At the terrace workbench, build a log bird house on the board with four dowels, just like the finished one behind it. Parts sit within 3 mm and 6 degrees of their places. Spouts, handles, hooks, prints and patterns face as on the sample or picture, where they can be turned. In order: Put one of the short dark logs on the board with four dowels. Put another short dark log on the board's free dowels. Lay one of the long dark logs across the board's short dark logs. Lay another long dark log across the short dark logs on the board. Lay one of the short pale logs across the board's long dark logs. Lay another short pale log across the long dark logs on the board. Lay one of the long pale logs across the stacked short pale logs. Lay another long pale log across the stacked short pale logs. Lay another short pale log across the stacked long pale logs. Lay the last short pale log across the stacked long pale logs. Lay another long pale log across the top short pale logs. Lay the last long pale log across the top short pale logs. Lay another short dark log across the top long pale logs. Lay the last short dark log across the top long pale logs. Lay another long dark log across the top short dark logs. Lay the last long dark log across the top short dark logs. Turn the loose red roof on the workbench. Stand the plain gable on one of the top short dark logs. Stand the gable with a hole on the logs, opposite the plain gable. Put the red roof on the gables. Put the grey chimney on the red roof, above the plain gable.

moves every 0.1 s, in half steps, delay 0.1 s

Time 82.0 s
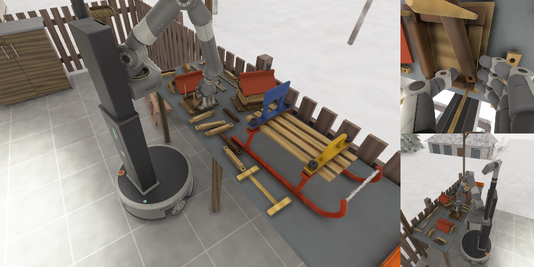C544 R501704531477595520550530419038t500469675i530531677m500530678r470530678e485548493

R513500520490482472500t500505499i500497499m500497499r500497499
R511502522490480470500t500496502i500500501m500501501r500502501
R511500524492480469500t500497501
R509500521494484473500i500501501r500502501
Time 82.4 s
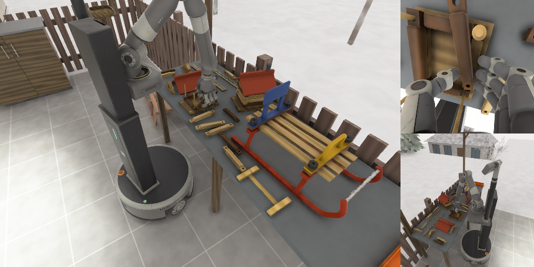C544 R504704534494599511565513425033t500472675i530529677m500528677r470528678e481542506

R508500517495488479500r500501500
R507500511498492486500
R503500506499494490500
hold
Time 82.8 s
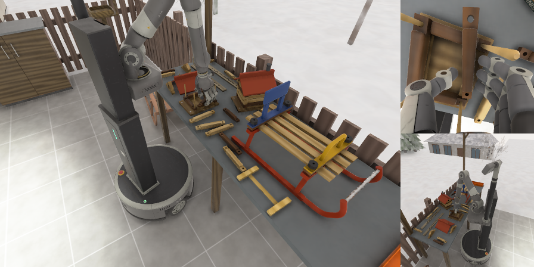C544 R507704538509599509573499432037t500469676i530529678m500529678r470529678e477540519

hold
hold
Rt500508500i500492500m500491500r500491500
Rt500512500i500488500m500488500r500487500
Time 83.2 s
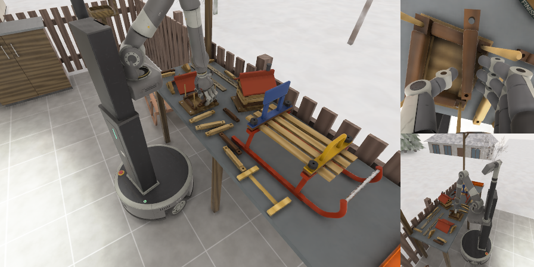C544 R507704538511599508574497433037t500469676i530529678m500529678r470529678e477540521

Rt500508500i500492500m500493500r500492500
Rt500507498i500496499m500495499r500496499
Rt500515494i500493497m500491497r500493497
Rt500525489i500487495m500486494r500487495
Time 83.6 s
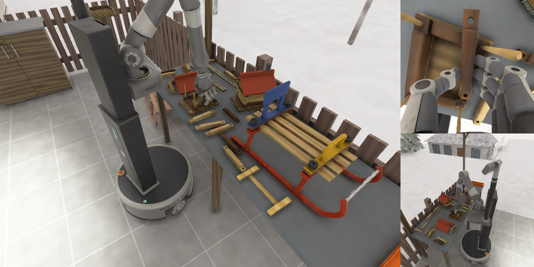C544 R507704538511599508574497433020t500477676i530521678m500521679r470520678e477540521

Rt500525488i500486495m500485494r500487495
Rt500525489i500486495m500485494r500486495
Ri500486495
hold
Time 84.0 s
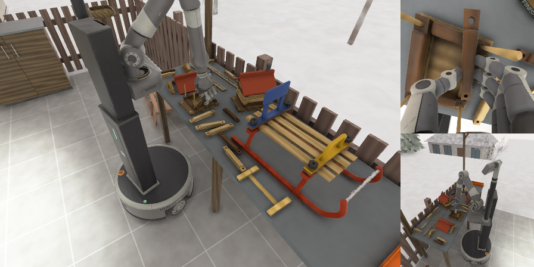C544 R507704538511599508574497433017t500479675i530520678m500520678r470520678e477540521

hold
R500490500
R500476500
R500454500
R500432500
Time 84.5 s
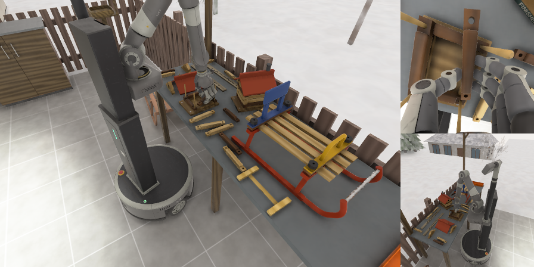C544 R507700538511599508574497433017t500479675i530520678m500520678r470520678e475538520

R500414500
R500402500
R500404498
R498416498500502502500
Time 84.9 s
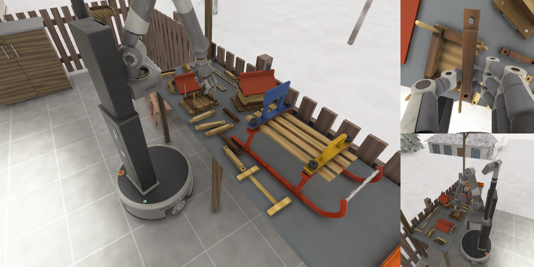C544 R507681538512599508574497433017t500479675i530520678m500520678r470520678e458527512

R497444495497508504500
R493472489495514507500
R488492482493522509500
R485500478492526511500
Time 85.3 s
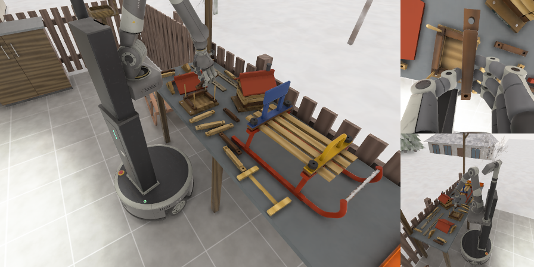C544 R505670536509599505568497427017t500479675i530520678m500520678r470520678e445522511

R485500478492524511500
R488500482493520509500
R492502487495514507500
R495502493497508504500
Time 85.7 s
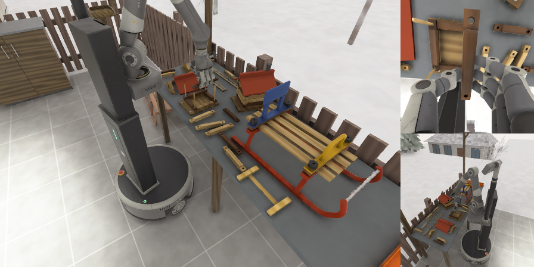C544 R502671532502600499555498416017t500479675i530520678m500520678r470520678e445522512

R499500496500504502500
hold
R500500500
hold
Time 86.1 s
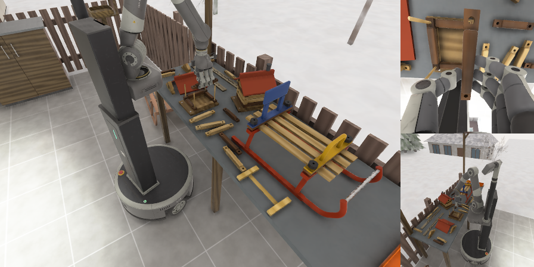C544 R502671531500600498553498415017t500479675i530520678m500520678r470520678e446522512

hold
R500508500e507502493
R498518502500502498500e517506494
R498530502
R500536502500500498500
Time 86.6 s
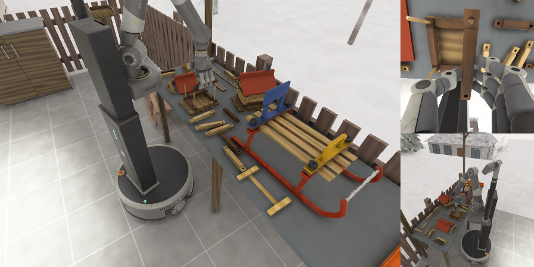C544 R502673531501600498552498415017t500479675i530520678m500520678r470520678e448523511

R500538500
R500538500
R500548502
R500562500
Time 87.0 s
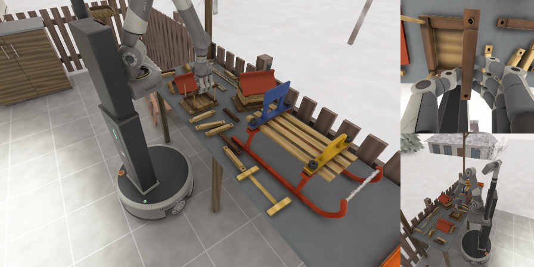C544 R502681531501600498552498415017t500479675i530520678m500520678r470520678e456526512

R500574500
R500576500
R500568498
R500554498
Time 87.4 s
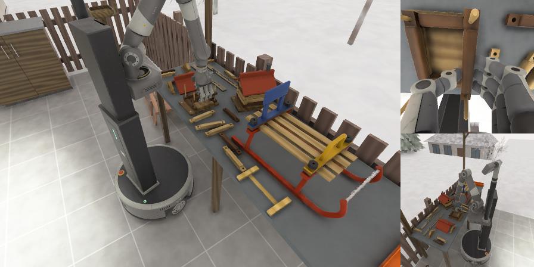C544 R502699531501600498552498415017t500479675i530520678m500520678r470520678e474537519

R500536498
R500520498
R500508498
hold
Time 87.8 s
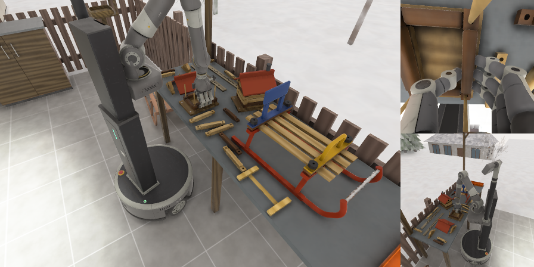C544 R502706531501600498552498415017t500479675i530520678m500520678r470520678e478541522

hold
Rt500512496i500493498m500492498r500493498
Rt500500499i500499500m500499500r500499500
Rt500499500i500502500m500502500r500502500
R500502500t500498500i500503500m500503500r500503500
Rt500497500i500504500m500504500r500504500
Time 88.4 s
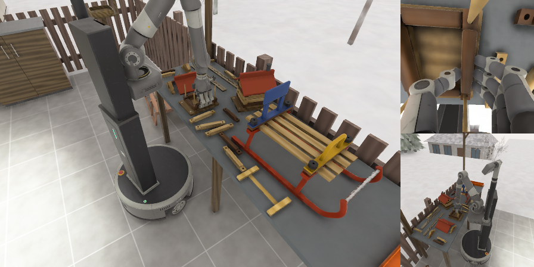C544 R502706531502600498552498415021t500477675i530521678m500521678r470521678e478541523

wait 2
Ri500501500m500502500r500502500
Rt500498500i500501500
Ri500501500
Rt500498501i500501500r500501500
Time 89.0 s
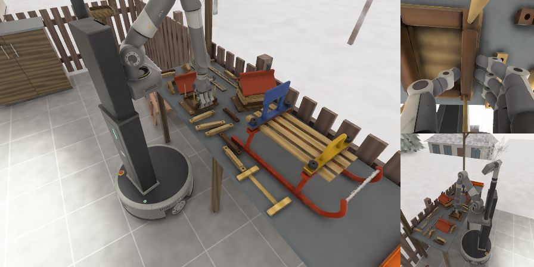C544 R502706531502600498552498415029t500473675i530525678m500525678r470525678e478541523

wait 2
R500490500
R500476500
R502454502500498500500
R505436505500496500500
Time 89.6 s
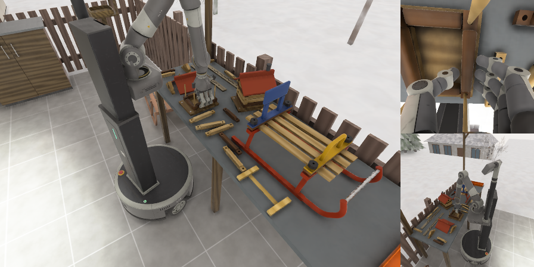C544 R502704531502600498552498415031t500472676i530526678m500525678r470526678e476539522

R513418510500492500500e435454461
R520408517498488500500e428456464
R525404524498484500500
R530410529498480500500
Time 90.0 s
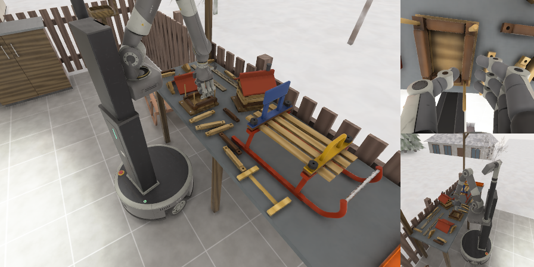C544 R504686533503600498557497418031t500472676i530526678m500525678r470526678e462529514

R539430536496476497500
R546454545496472497500
R553472552496468497500
R557480552496464497500
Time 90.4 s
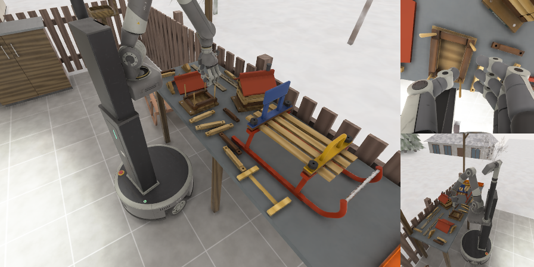C544 R512671541505600496571494429031t500472676i530526678m500525678r470526678e453525514

R557484552496464497500
R557484552497464495500
R557484552499464494500
R555484552499464494500e532516504
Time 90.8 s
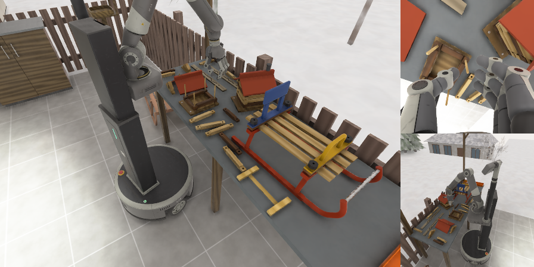C544 R525667553508600495587490452031t500472676i530526678m500525678r470526678e460529517

R555486552499464494500
R558490551499464494500
R555502552499464494500
R555514552499464494500
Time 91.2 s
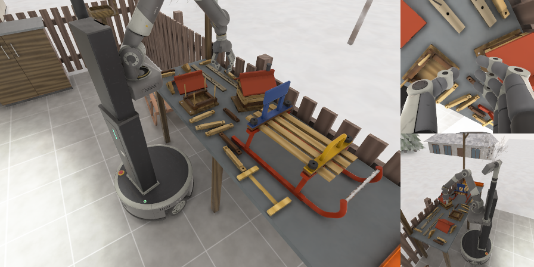C544 R538664564514599497596486478031t500472676i530526678m500525678r470526678e468533519

R557524552501464494500
R558532551501464492500
R556536550501464492500
R555538552501464492500
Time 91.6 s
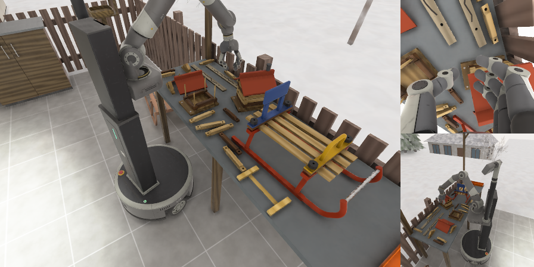C544 R550669576518598501598482505031t500472676i530526678m500526678r470526678e478541523

R555542552503464494500e553556508
R556546550503464494500e554562506
R554544544503468494500e548558507
R547540541503472494500e539554508
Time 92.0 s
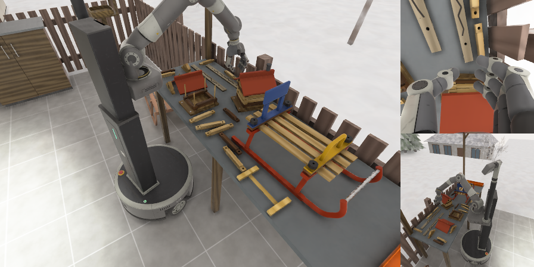C544 R563678587520598507592478532031t500472676i530526678m500526678r470526678e490554526

R536532533503476494500
R527524526503482494500
R520514517503488496500
R511510510502494498500
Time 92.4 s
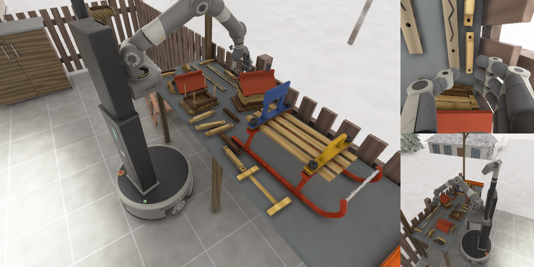C544 R571685595522597512584475548031t500472676i530526678m500526678r470526678e497565528

R506504503
hold
R500500500500500500500
hold
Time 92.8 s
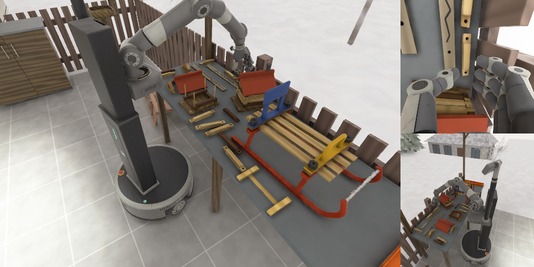C544 R573686596522597513583474550031t500472676i530526678m500526678r470526678e499567528

hold
R502510500
R504524503
R509546507500498502500
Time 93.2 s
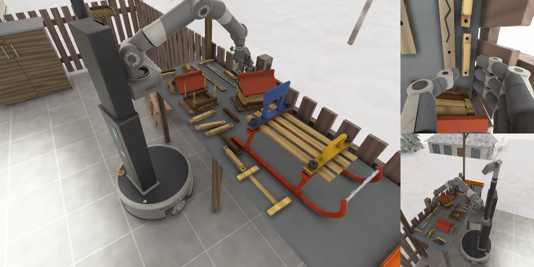C544 R573688596522597513583474550031t500472676i530526678m500526678r470526678e499567528

R515562510
R515572510
R515566510500500500500
R513556508
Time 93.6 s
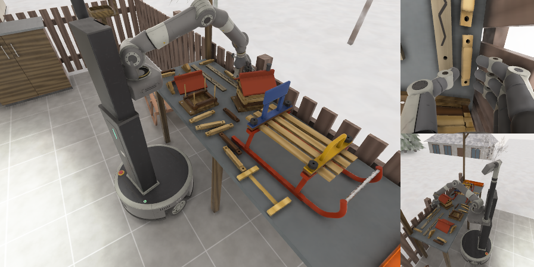C544 R576702599520597513583476551031t500472676i530526678m500526678r470526678e503577532

R509546505
R505532505
R506520503
Rr500502500
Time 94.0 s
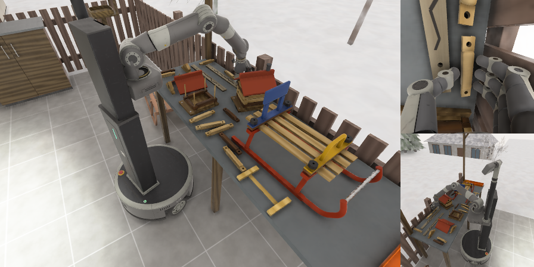C544 R578710600521597514583475551030t500473676i530525678m500525678r470524678e506586535

Ri500501500
R504502503
Rm500501499r500503500
Rt500504500i500496500m500495499r500497500
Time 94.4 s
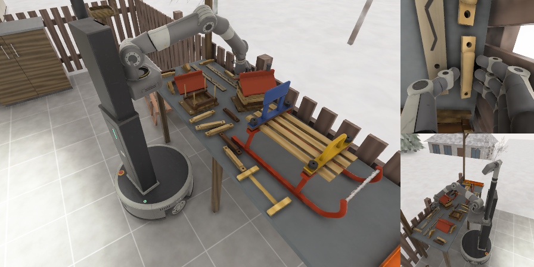C544 R578711600522597514582474550030t500472676i530525678m500525678r470524678e506586535

Rt500505500i500495500m500495500r500496500
Rt500505500r500496500
R502502500t500505500i500495500m500496500r500496500
Rt500501500i500499500m500499500r500501500
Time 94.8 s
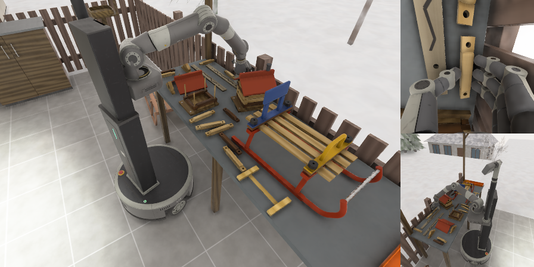C544 R578711600522597514582474550022t500476676i530521678m500521678r470521678e506586535

Rt500511496i500495498m500495498r500496498
Rt500521491i500490496m500490496r500491496
Rt500528487i500486495m500486495r500487495
hold
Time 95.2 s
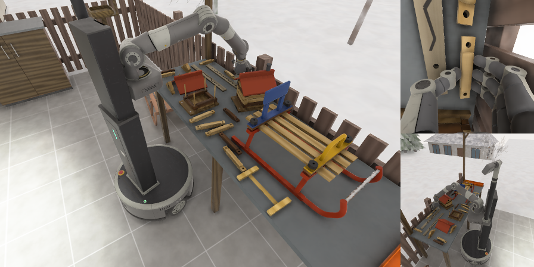C544 R578712600521597514582475551019t500477676i530520677m500519677r470519677e506586535

Rr500487496
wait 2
R498490500
R496480497
R493464495e496476487
R491450493e492464485
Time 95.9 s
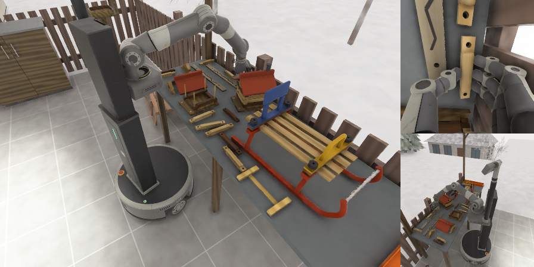C544 R578710600521597513582475551018t500478675i530520677m500519677r470519677e505585535

R487430492e487450480
R481418489
R472410482
R465410477
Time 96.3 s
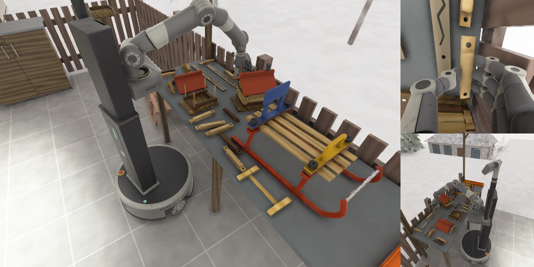C544 R575695598521597513582475551018t500478675i530520677m500519677r470519677e502574530

R454416469498500502500
R447422462
R439428457
R432438454
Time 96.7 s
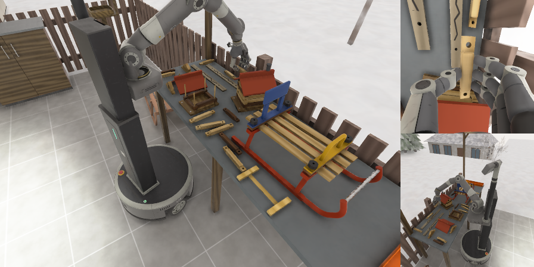C544 R566677591521597513582475551018t500478675i530520677m500519677r470519677e492556523

R426448449e444436456
R423458447497500504500
R419468442
R417478444
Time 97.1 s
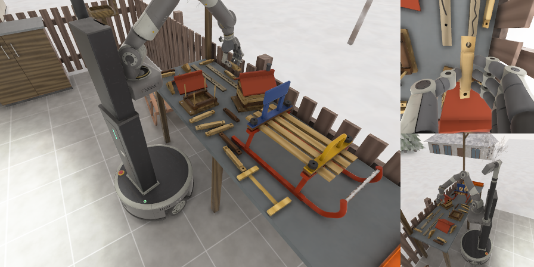C544 R548664579521597512582476551018t500478675i530520677m500519677r470519677e475537512

R415492444
R415508444499500504500
R417520442
R423526447
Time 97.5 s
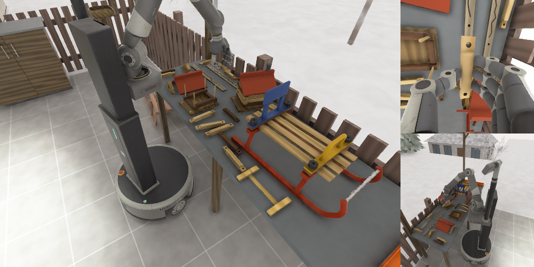C544 R531663568520597512583476551018t500478675i530520677m500519677r470519677e463530509

R434526454
R448522464498500502500
R467516475
R480510487
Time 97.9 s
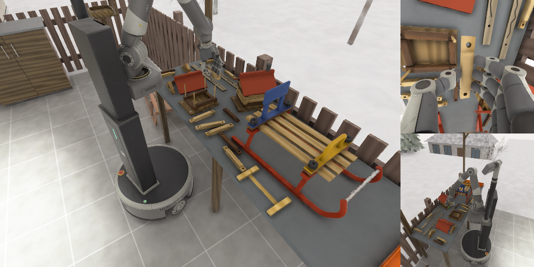C544 R517668558520597512583477551018t500478675i530520677m500519677r470519677e454526507

R491504495
R498500498500500502500
R500500500
hold
